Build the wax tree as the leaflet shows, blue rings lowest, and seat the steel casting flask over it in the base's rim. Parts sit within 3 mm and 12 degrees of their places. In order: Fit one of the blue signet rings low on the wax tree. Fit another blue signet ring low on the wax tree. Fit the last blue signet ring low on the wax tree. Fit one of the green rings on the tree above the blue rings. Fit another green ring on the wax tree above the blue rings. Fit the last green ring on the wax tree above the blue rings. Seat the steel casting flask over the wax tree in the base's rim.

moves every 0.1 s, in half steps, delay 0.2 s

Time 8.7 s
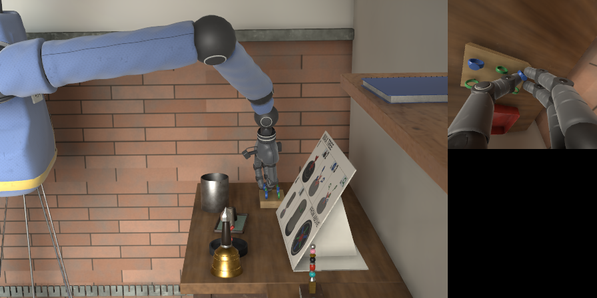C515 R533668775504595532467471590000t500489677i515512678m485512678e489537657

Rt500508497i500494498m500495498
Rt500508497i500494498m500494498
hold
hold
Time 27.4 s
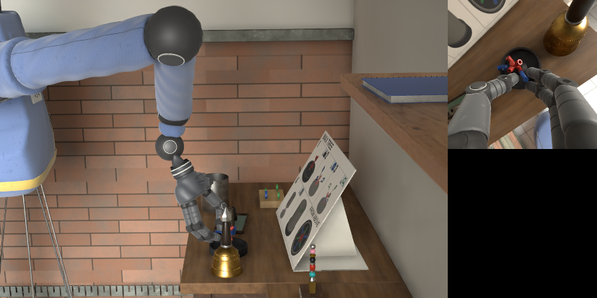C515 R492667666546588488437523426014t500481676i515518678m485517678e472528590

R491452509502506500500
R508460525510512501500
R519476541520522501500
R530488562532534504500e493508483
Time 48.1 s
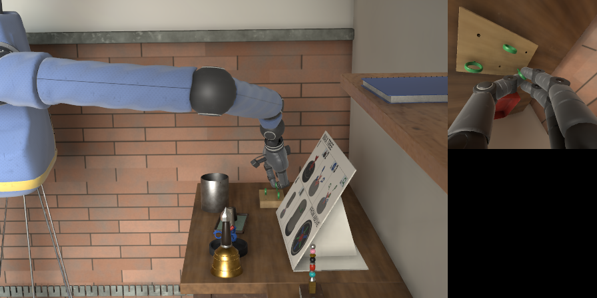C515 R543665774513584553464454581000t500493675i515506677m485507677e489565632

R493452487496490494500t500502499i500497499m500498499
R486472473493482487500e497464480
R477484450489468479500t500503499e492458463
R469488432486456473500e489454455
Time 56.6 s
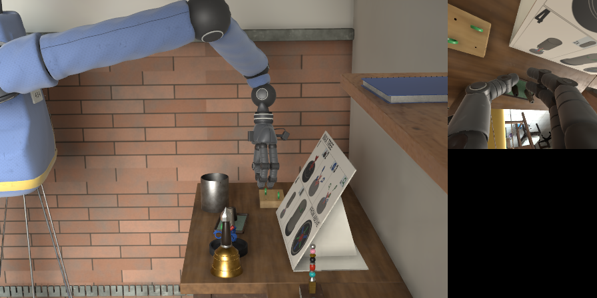C515 R528652732498595470531472409014t500481676i515517678m485518678e486525669

R526504562488500505500e460524650
R524504560490498503500e454530647
R520508556492498503500e450540639
R513518539494498502500
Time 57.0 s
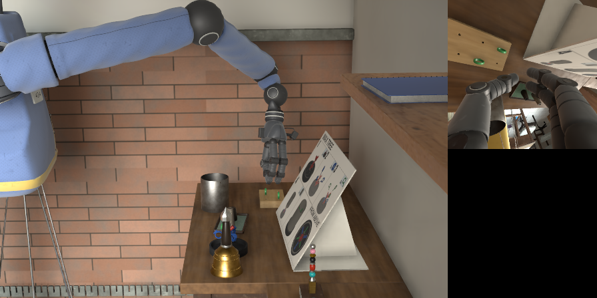C515 R535653747493592462532466412014t500481676i515517678m485518678e481530699

R507526519
R500526502
R498516496500500498500
hold
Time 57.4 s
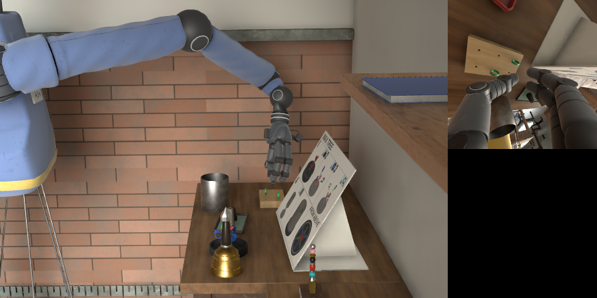C515 R539657755491590458534463414014t500481676i515517678m485518678e474537719

hold
hold
hold
hold
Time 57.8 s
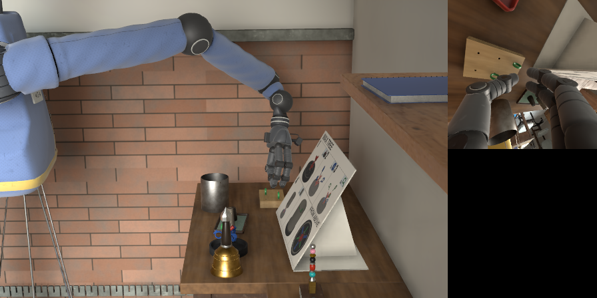C515 R539659755492590458534463414014t500481676i515517678m485518678e474539719

hold
hold
R496498498
R496498496
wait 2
R498498500
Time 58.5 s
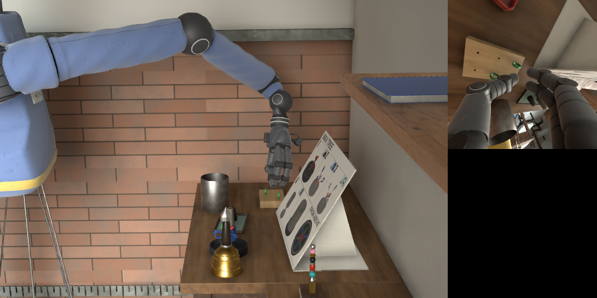C515 R539659755492590458534463414014t500481676i515517678m485518678e474538719

R498500500t500496500i500504500m500503500
R500510500
R500522500498500498500m500503500
R500528500
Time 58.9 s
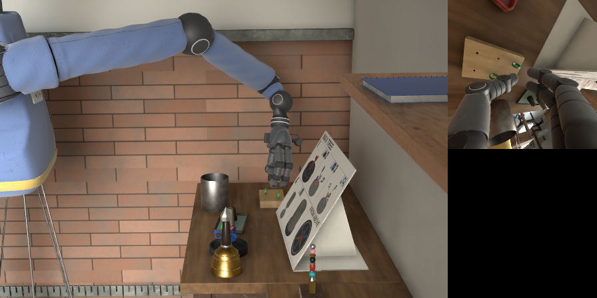C515 R539660755492590458534463414017t500479676i515519678m485519678e474539719

R498526500500500498500
R498518500
R496510500
hold
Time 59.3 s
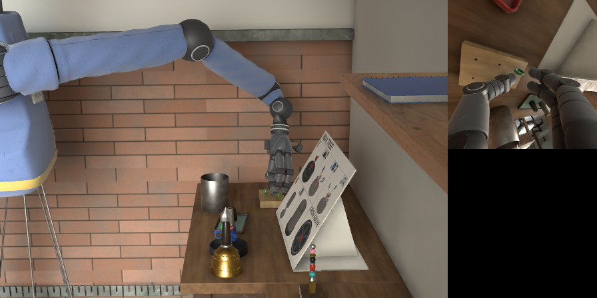C515 R540666755493590457533462414021t500477676i515521678m485521678e474543720

hold
hold
R498498498t500504500i500496500m500495500
R498500498
Rt500504500i500496500m500495500
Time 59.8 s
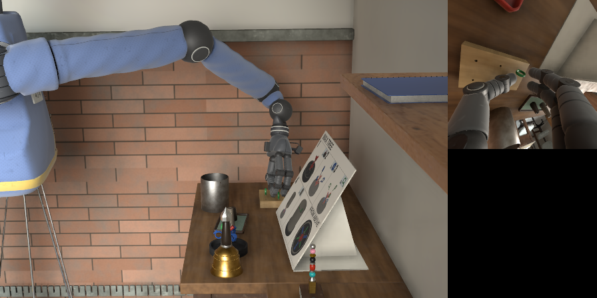C515 R539667755493590457533462414021t500478676i515521678m485521678e474544720

R498500500t500504500i500495500m500495500
R496500500t500504500m500495500
R496502500t500504500i500495500m500495500
Rt500504500i500495500m500495500
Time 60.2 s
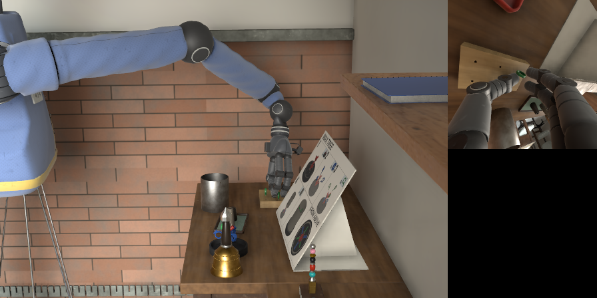C515 R540667755493590457533462414010t500483676i515516678m485514678e474544720

Rt500504500i500495500m500495500
Rt500504500i500495500m500496500
Rt500504500i500496500
Rt500501499i500499499m500498499
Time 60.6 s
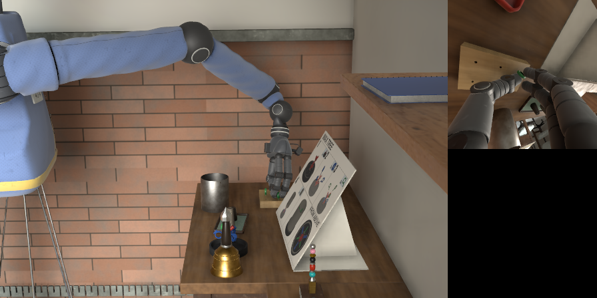C515 R540668755493590457533462414000t500488676i515510678m485509678e474545720

Rt500504498i500497498m500495498
Rt500506498i500495498m500494498
R498496500t500506498
R498484500i500496499
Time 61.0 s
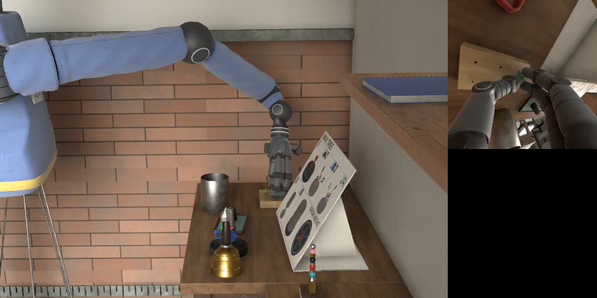C515 R539668755493590457533462414000t500491675i515507677m485505677e474545720

R496470498t500505498m500495498
R496454498
R496444498500502500500t500503499i500498500m500497499
R491452489500508496500
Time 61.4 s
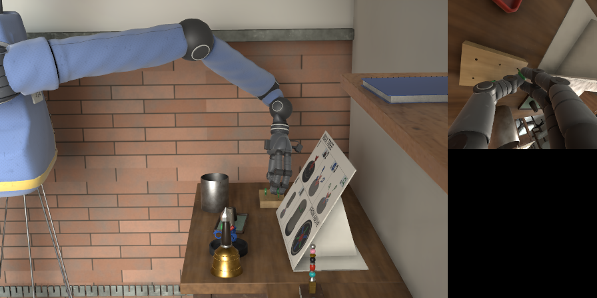C515 R539664755493590457533462414000t500493675i515505677m485505677e474543720

R484468475499516490500i500498499
R473482456497530484500e516456445
R464488439498542478500m500496499e521452427
R455486427500552472500e529452398
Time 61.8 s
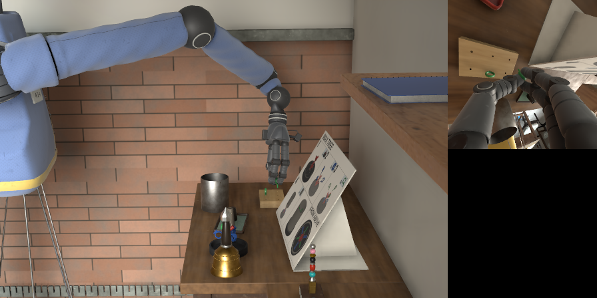C515 R537656751494590458524460412000t500492676i515505677m485505678e476534714

R449486418500558470500t500505498i500497499m500495498e530462384
R450486416500562470500i500496499e515450401
R450488416500562468500t500506498e502440420
R446488416500562468500m500495498e502452416
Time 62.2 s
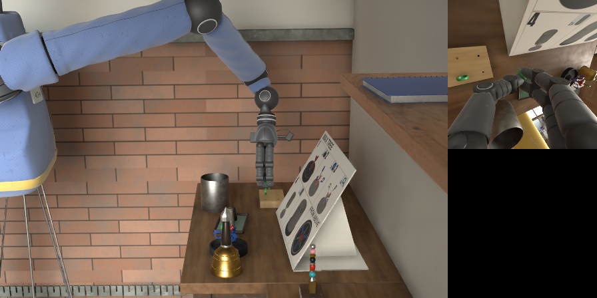C515 R528654735497591459480459411000t500493676i515505677m485504678e481522692

R446488416500562470500i500496498e509476402
R448488416502564470500e511490395
R452488416502562470500t500506497m500494497e505490402
R452488416502562470500e491470421
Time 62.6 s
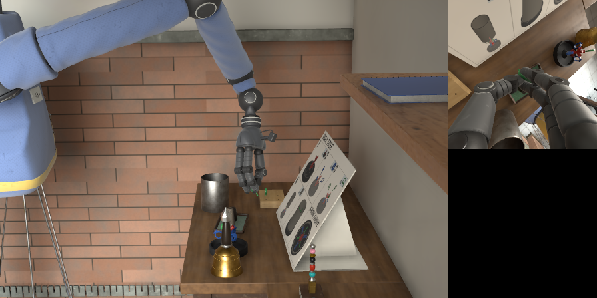C515 R517652717501592460434471431000t500493676i515505677m485504678e481510672

R447488418502564470500e487468423
R447486420504562472500m500494498e490480415
R447488418504562472500e492496405
R453488421504560472500e490498409
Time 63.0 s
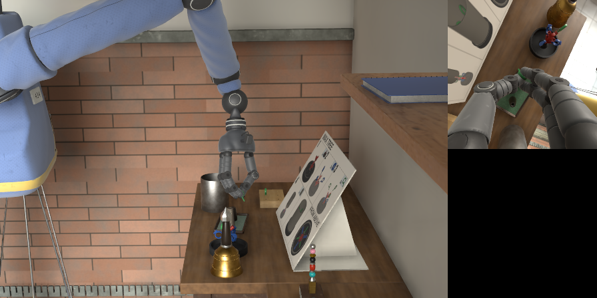C515 R507650699504592462406491468000t500493676i515504677m485504678e480504652

R457490429504556474500
R464492445503544480500
R471496460501534486500
R482508475501520492500
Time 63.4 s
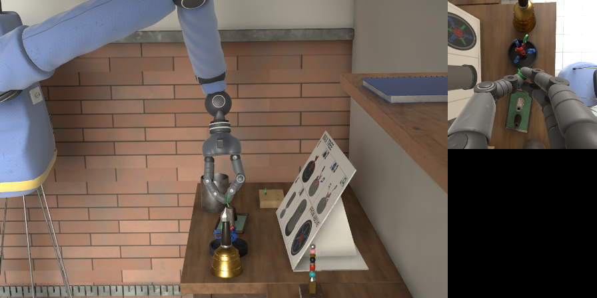C515 R497648683507593464401511509000t500493676i515504677m485504678e477502632

R491520487500510496500
R496518496
R498510502
hold
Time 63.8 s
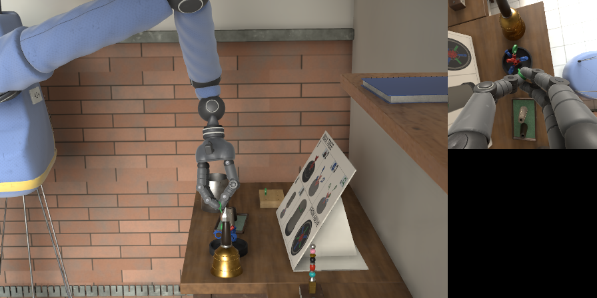C515 R494651678507593464404516523000t500493676i515504677m485504678e477504625

R498500502
hold
hold
hold
hold
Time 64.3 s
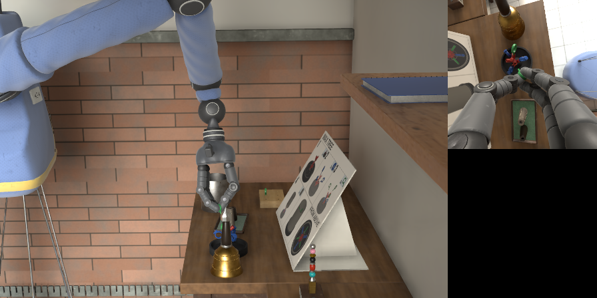C515 R494652678507593464404516522000t500493676i515504677m485504678e477505626

hold
hold
hold
R498496504
R498496506
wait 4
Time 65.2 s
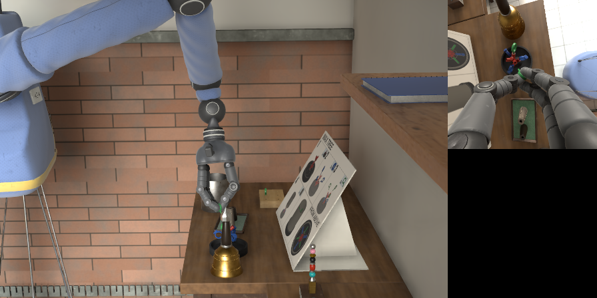C515 R494652678507593464404516522000t500493676i515504677m485504678e477505626

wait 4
R500506494
R505514486498502498500
R507518482
R507518482
R505514486
R503508492
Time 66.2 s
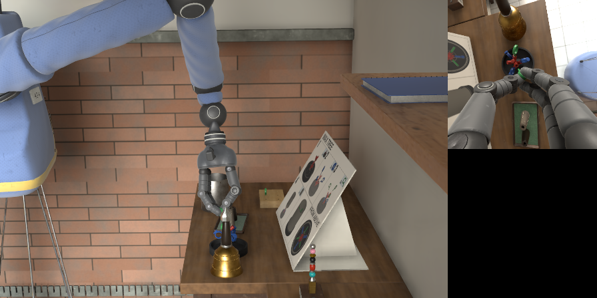C515 R495655676508593463404517523000t500493676i515504677m485504678e478507625

R500504496
R500504496e502506500
R502504496e502506500
R502502496e500504494
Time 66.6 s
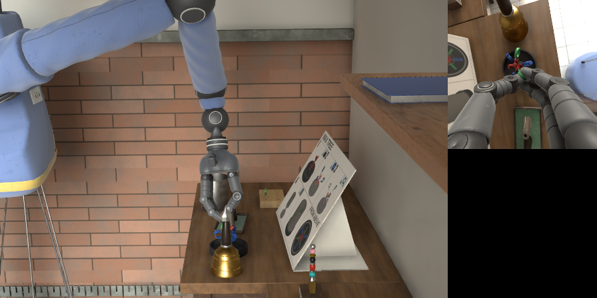C515 R497657673508593463404517523000t500493676i515504677m485504678e478510623

hold
R498498500
hold
hold
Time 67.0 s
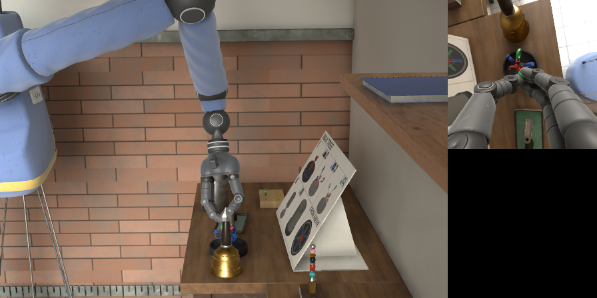C515 R497659672508593463404517523000t500493676i515504677m485504678e478510623

hold
Rt500502499i500499500m500500499
Rt500498501i500502501m500502500
Rt500490501i500510501m500511500
